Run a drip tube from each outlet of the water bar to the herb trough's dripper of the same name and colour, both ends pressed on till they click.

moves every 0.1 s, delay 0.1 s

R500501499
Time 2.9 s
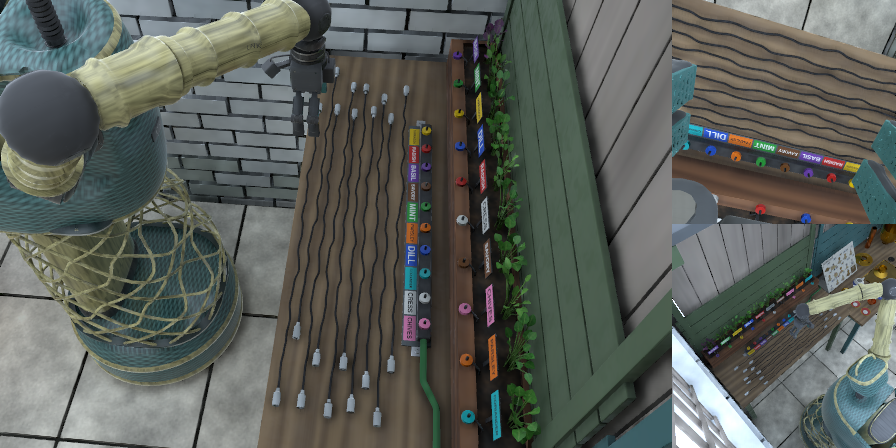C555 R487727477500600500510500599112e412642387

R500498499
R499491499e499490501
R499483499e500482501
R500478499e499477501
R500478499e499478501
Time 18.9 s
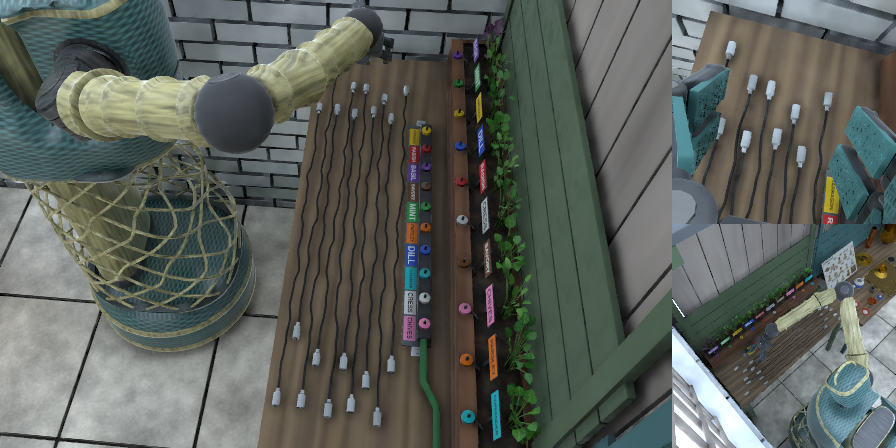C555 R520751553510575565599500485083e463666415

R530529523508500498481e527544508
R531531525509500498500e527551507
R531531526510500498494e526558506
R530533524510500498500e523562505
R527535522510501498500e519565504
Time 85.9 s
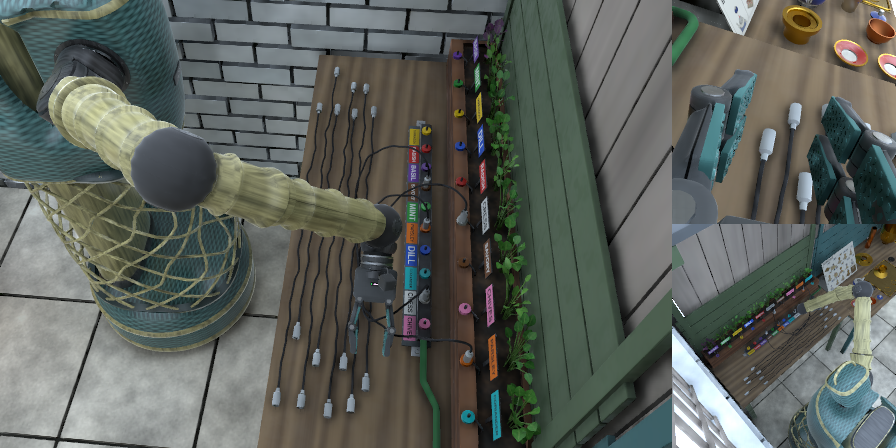C555 R518787376492548413400500509050e447671394

R497517495493499500500
R498507499496499500500
R499502500
hold
R499500501
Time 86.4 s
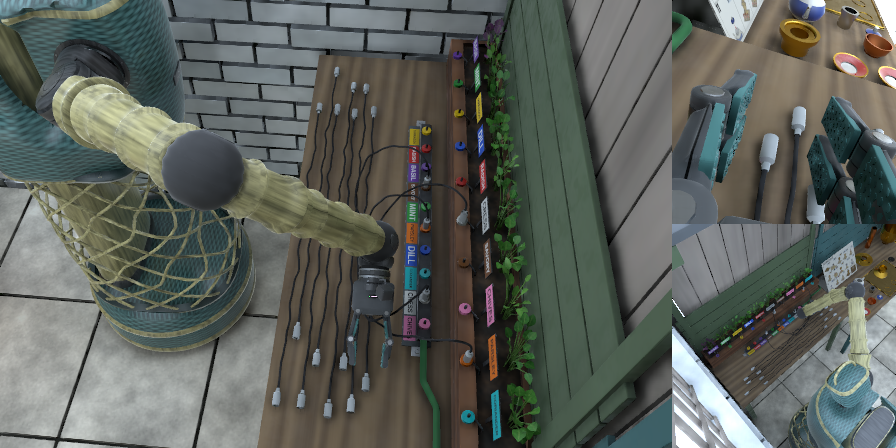C555 R517792374492542410400500508050e451674396

R499501501500500500477
R499505499
R499510496501500500500
R498516493
R498520492501500500500
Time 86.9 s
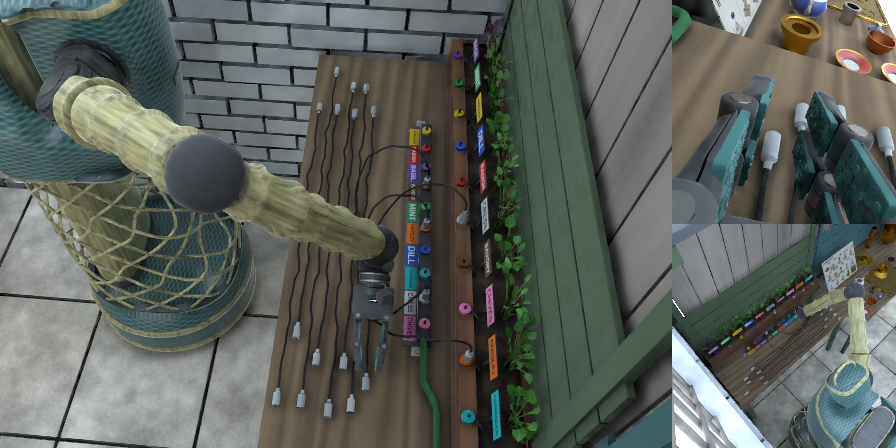C555 R517796372492543410400500508027e452677395

R498519495
R499514498501499500500
R499509500
R498505500
hold
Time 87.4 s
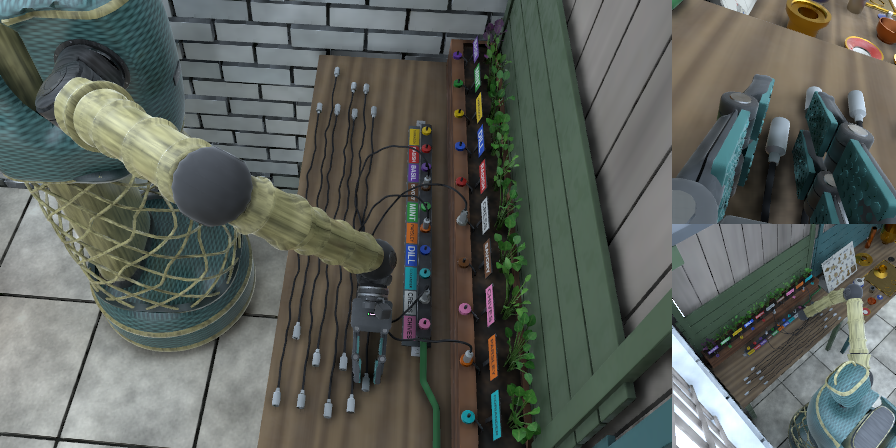C555 R517803370493544411400499508027e454681394

R499501501
R499500501500500500473
hold
hold
hold
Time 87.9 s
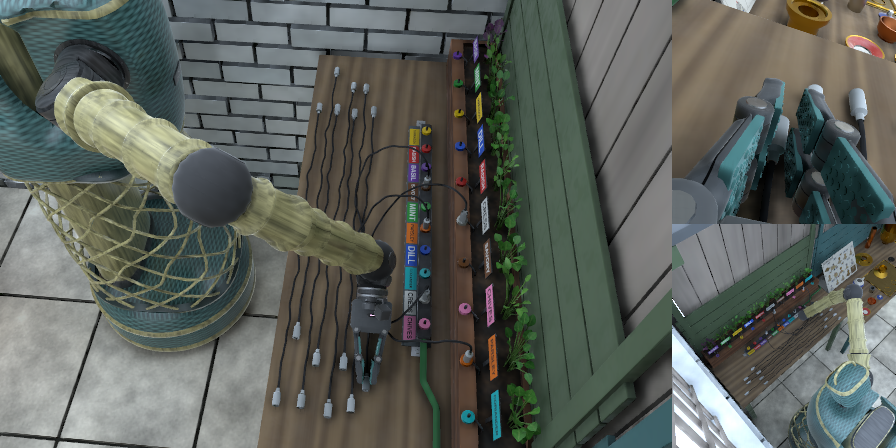C555 R517804370493544411400499508013e454681394

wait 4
R500499501
hold
R499499501
hold
hold
R500495502
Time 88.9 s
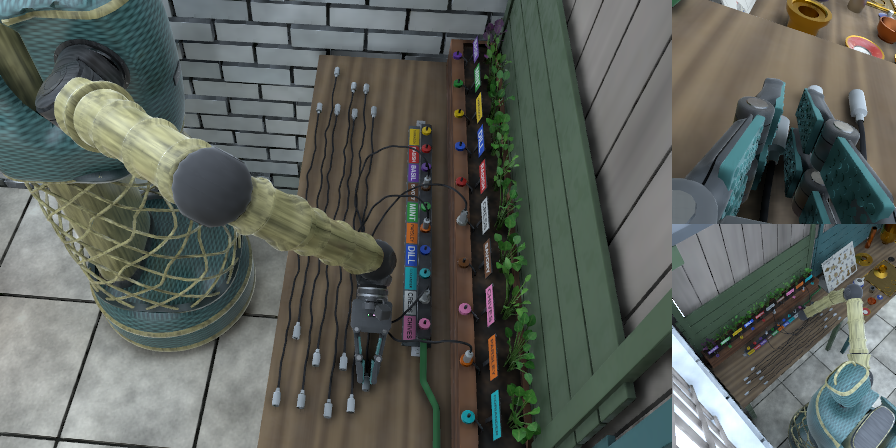C555 R517803370493544411400499508012e454681394

R500490503
R499482505
R499474506500499500500
R499465509504496499500
R498459511509492499500
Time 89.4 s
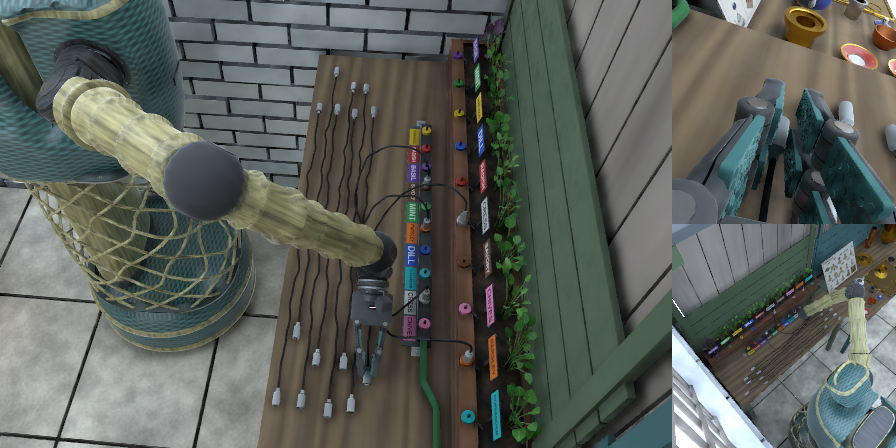C555 R517794372495545411400499506012e447673393

R498458511513488500500
R498459511516486501500
R499460511518485502500
R500460511519484504500
R501460512519483505500
